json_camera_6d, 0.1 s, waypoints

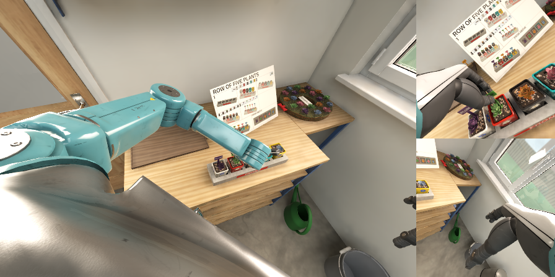R 429 177 322, 0 62 79, 77 -50 40, 96, tips 15 -12 123, 21 106 124, 4 106 125. L 116 61 636, 7 53 85, 38 77 -51, 3, tips 16 -36 124, 22 -53 126, 5 -55 125. Base. Head 32 52. Camera 655, 0 -62 -78
{"right": {"position": [0.429, 0.177, 0.322], "rotation": [-0.642, -0.601, 0.476, 0.767, -0.505, 0.397], "gripper": 0.096, "thumb": [0.015, -0.012, 0.123], "index": [0.021, 0.106, 0.124], "middle": [0.004, 0.106, 0.125]}, "left": {"position": [0.116, 0.061, 0.636], "rotation": [0.924, -0.354, 0.144, 0.376, 0.771, -0.514], "gripper": 0.003, "thumb": [0.016, -0.036, 0.124], "index": [0.022, -0.053, 0.126], "middle": [0.005, -0.055, 0.125]}, "base": [0.000, 0.000, 0.000], "head": [0.560, 0.902]}

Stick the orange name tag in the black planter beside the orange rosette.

{"right": {"position": [0.429, 0.177, 0.322], "rotation": [-0.647, -0.597, 0.475, 0.763, -0.508, 0.400], "gripper": 0.096, "thumb": [0.015, -0.012, 0.123], "index": [0.021, 0.106, 0.124], "middle": [0.004, 0.106, 0.125]}, "left": {"position": [0.116, 0.061, 0.635], "rotation": [0.924, -0.355, 0.144, 0.376, 0.771, -0.514], "gripper": 0.019, "thumb": [0.016, -0.029, 0.124], "index": [0.021, -0.064, 0.126], "middle": [0.005, -0.063, 0.125]}, "base": [0.000, 0.000, -0.001], "head": [0.546, 0.901]}
